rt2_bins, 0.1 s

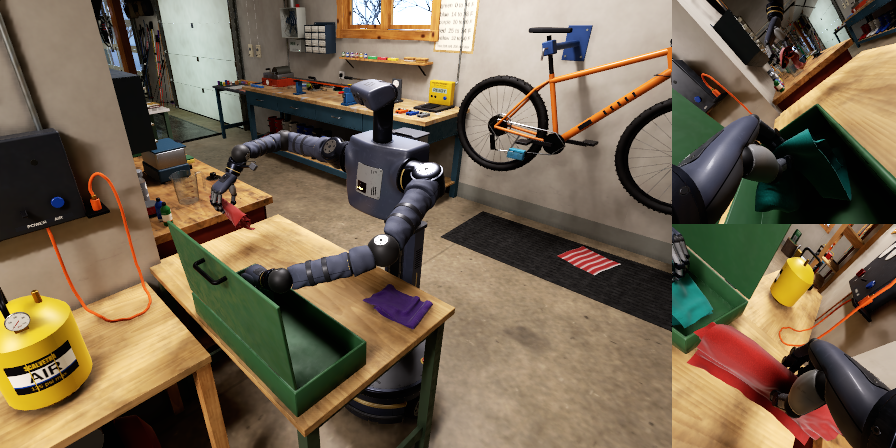R 493 -416 248, 2 0 -100, 99 10 2, 29, tips 16 25 124, 21 70 125, 4 69 125, -13 67 122, -27 66 109. L 606 -55 114, 0 -46 -89, -1 89 -46, 0, tips 17 -43 123, 21 -57 126, 4 -54 125, -13 -49 121, -28 -50 110. Base. Camera 1137 960 926, -59 -66 -46, -74 67 -2

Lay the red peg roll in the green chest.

0 128 128 128 128 128 128 217 128 128 128 128 128 128 128 128 128 128 128 128 128 128 128 127 130 125 127 128 128 255 128 128 128 128 128 128 128 128 128 128 128 128 128 128 128 128 128 128
